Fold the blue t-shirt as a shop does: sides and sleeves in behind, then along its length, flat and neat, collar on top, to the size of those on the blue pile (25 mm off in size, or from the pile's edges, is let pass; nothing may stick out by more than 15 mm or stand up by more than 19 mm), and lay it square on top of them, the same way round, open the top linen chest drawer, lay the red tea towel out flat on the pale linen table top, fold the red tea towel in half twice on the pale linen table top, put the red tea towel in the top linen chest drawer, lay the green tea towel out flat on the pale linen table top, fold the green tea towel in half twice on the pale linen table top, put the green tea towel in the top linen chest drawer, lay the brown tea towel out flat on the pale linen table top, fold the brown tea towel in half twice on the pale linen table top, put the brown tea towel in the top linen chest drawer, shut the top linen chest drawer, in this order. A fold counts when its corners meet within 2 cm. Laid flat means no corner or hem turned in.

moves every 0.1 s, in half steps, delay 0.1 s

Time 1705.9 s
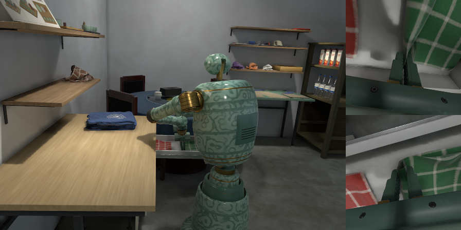C515 R527688751512599501599488504014e587613731 L529688698512599500599488503005e475610649

hold
hold
R504500498 L503500500 B501501500
R508500500 L508500500 B502503500
R513500501 L514500500 B503505500
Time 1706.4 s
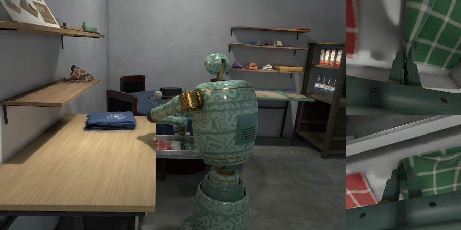C515 R527688751512599501599488504014e587613731 L529688698512599500599488503005e474610649

R517498500 L517500500 B504507500
R523498499 L523500499 B506508500
R525500499 L525500499 B507510500
R528500502 L527500501 B508512500
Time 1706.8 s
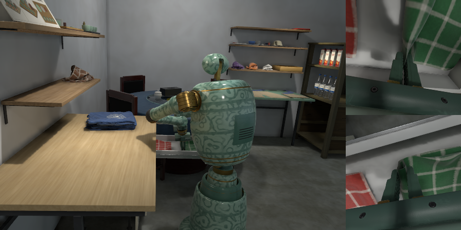C515 R527688751512599501599488504014e588614733 L529688698512599500599488504005e473611651

R530498501 L530498501 B508513500
R531498499 L531498499 B508513500
R531500499 L533500501 B509513500
R531498499 L531500502 B509513500
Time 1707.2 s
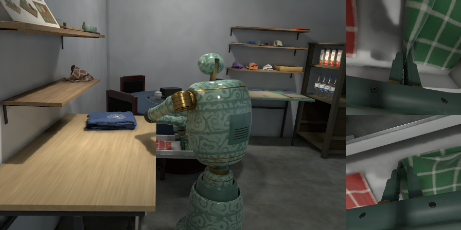C515 R527688750512599501599488504014e589615735 L529688698512599500599488503005e470611653

R530498501 L528500502 B508512500
R528498502 L528498499 B508511500
R524500501 L525498499 B507510500
R520500499 L520500499 B506509500
